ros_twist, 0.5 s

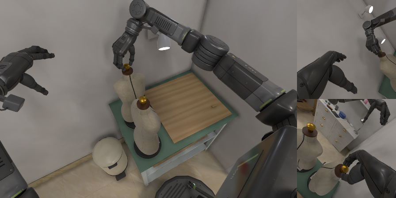R 621 -136 1184, 2 4 -100, 6 100 4, 27, tips 16 26 124, 24 68 126, 7 68 126, -10 40 66, -22 40 59. L 644 145 1316, 33 -47 -82, -47 67 -57, 96, tips 15 12 123, 21 -106 124, 4 -106 125, -13 -107 122, -28 -104 102. Base. Camera 164 170 1640, 44 -41 -80, -72 -70 -3

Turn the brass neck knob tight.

right_twist: {linear: {x: -0.002, y: -0.002, z: -0.001}, angular: {x: 0.00, y: 0.00, z: -0.82}}
right_gripper: {position: 0.006}
right_thumb: {thumb_x: 0.003, thumb_y: 0.033, thumb_z: -0.009}
right_index: {index_x: -0.003, index_y: -0.019, index_z: -0.004}
right_middle: {middle_x: -0.002, middle_y: -0.019, middle_z: -0.007}
right_ring: {ring_x: -0.001, ring_y: 0.000, ring_z: -0.005}
right_little: {little_x: 0.002, little_y: 0.000, little_z: -0.004}
left_twist: {linear: {x: 0.000, y: -0.001, z: 0.000}, angular: {x: 0.00, y: 0.00, z: 0.00}}
left_gripper: {position: 0.096}
left_thumb: {thumb_x: 0.000, thumb_y: 0.000, thumb_z: 0.000}
left_index: {index_x: 0.000, index_y: 0.000, index_z: 0.000}
left_middle: {middle_x: 0.000, middle_y: 0.000, middle_z: 0.000}
left_ring: {ring_x: 0.000, ring_y: 0.000, ring_z: 0.000}
left_little: {little_x: 0.000, little_y: 0.000, little_z: 0.000}
cmd_vel: {linear: {x: 0.000, y: 0.000}, angular: {z: 0.000}}
